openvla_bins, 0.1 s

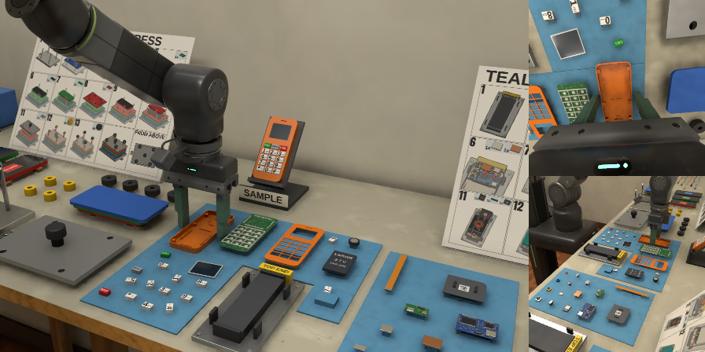R -101 79 910, -1 92 40, -90 -19 40, 64. Camera 454, 1 -92 -40

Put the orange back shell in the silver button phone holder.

128 128 128 128 128 128 148
